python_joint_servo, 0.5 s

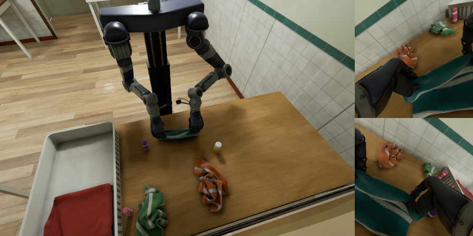R joints -9 -8 -14 111 -16 -60 33, 433 -81 899, 15 15 -98, 99 -10 13, 6, tips 17 28 125, 21 49 125, 8 49 127, -13 47 122, -28 49 109. L joints 65 40 -114 109 1 -58 65, 448 87 900, 13 -18 -97, -99 5 -14, 5, tips 15 -28 124, 21 -49 125, 2 -48 126, -13 -48 122, -28 -49 109. Torso joints 669. Base. Camera 922 -120 1733, -58 15 -80, 26 97 -1
right.servo_j([-0.154, -0.138, -0.245, 1.936, -0.286, -1.041, 0.581])
right.gripper.move(0.006)
right.move_thumb(0.017, 0.028, 0.125)
right.move_index(0.021, 0.049, 0.125)
right.move_middle(0.008, 0.049, 0.127)
right.move_ring(-0.013, 0.047, 0.122)
right.move_little(-0.028, 0.049, 0.109)
left.servo_j([1.133, 0.695, -1.987, 1.907, 0.025, -1.007, 1.143])
left.gripper.move(0.005)
left.move_thumb(0.015, -0.028, 0.124)
left.move_index(0.021, -0.049, 0.125)
left.move_middle(0.002, -0.048, 0.126)
left.move_ring(-0.013, -0.048, 0.122)
left.move_little(-0.028, -0.049, 0.109)
torso.move(0.669)
base.move(0.000, 0.000, 0.000)

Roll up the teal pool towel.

right.servo_j([-0.164, -0.196, -0.231, 2.081, -0.257, -1.024, 0.475])
right.gripper.move(0.000)
right.move_thumb(0.018, 0.062, 0.112)
right.move_index(0.019, 0.030, 0.116)
right.move_middle(0.005, 0.038, 0.121)
right.move_ring(-0.013, 0.046, 0.122)
left.servo_j([1.224, 0.680, -2.077, 2.076, -0.117, -1.113, 1.194])
left.gripper.move(0.000)
left.move_thumb(0.018, -0.062, 0.111)
left.move_index(0.019, -0.030, 0.116)
left.move_middle(0.005, -0.038, 0.120)
left.move_ring(-0.013, -0.047, 0.122)
